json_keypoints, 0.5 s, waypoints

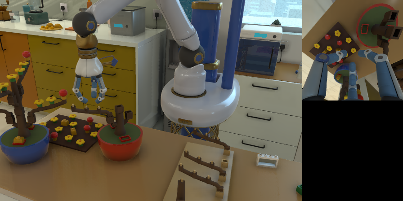R 472 -235 186, -3 0 -100, 93 38 -3, 33, tips 0 -24 146, 21 12 146, -22 12 146. Base. Camera 1198 289 585, -84 -35 -42, -39 92 1
{"arm": {"points": [474.9, -234.8, 305.5, 447.0, -244.8, 186.2, 496.1, -224.7, 184.9], "thumb": [0.0, -24.4, 146.1], "index": [20.8, 12.3, 146.2], "middle": [-21.8, 12.1, 146.4]}, "base": [0.0, 0.0, 0.000]}

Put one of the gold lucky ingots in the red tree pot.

{"arm": {"points": [466.5, -340.2, 181.2, 440.6, -335.8, 61.1, 493.0, -346.1, 61.3], "thumb": [0.0, -25.1, 145.9], "index": [20.6, 12.2, 146.3], "middle": [-21.8, 12.0, 146.4]}, "base": [0.1, 0.1, 0.000]}
